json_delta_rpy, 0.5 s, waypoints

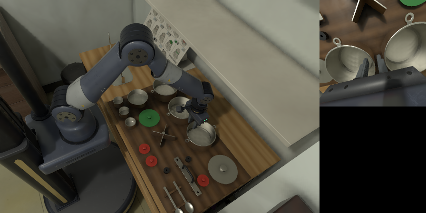R 523 -209 60, 1 0 -100, 0 100 0, 26. Base. Camera 69 -564 907, 35 48 -80, 86 -51 7

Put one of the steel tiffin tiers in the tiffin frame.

{"arm": {"position": {"x": 0.0, "y": 0.1, "z": -0.3}, "rotation": {"roll": 0.2, "pitch": -0.2, "yaw": 0.0}, "grip": 0.00}, "base": {"forward": 0.2, "left": 0.0, "turn_left": 0.0}}
